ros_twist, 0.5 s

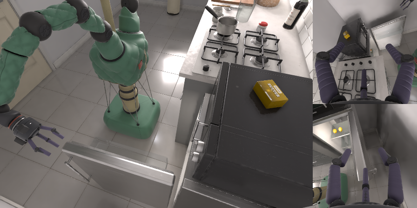R 119 -769 962, 84 -5 -54, 13 -95 28, 74. L 469 70 1374, 21 -89 -41, -97 -23 0, 102. Camera 612 -913 1613, -22 58 -79, 94 34 -1

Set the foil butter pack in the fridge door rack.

right_twist: {linear: {x: 0.207, y: 0.127, z: 0.129}, angular: {x: -0.31, y: -0.01, z: 0.09}}
right_gripper: {position: 0.082}
left_twist: {linear: {x: 0.001, y: 0.001, z: 0.000}, angular: {x: 0.00, y: 0.00, z: 0.00}}
left_gripper: {position: 0.102}
